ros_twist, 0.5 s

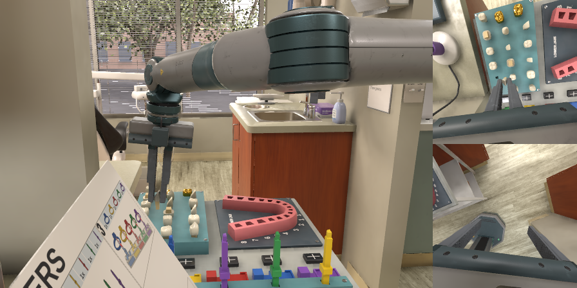R 477 -213 228, 0 0 -100, 0 -100 0, 128. L 685 443 74, 10 5 -99, -87 -47 -11, 14. Base. Camera 246 1055 374, 42 -87 -24, -90 -44 0

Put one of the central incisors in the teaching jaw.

right_twist: {linear: {x: 0.000, y: 0.000, z: 0.000}, angular: {x: 0.00, y: 0.00, z: 0.00}}
right_gripper: {position: 0.128}
left_twist: {linear: {x: -0.179, y: -0.150, z: 0.001}, angular: {x: 0.01, y: -0.01, z: -0.08}}
left_gripper: {position: 0.012}
cmd_vel: {linear: {x: 0.000, y: 0.000}, angular: {z: 0.000}}
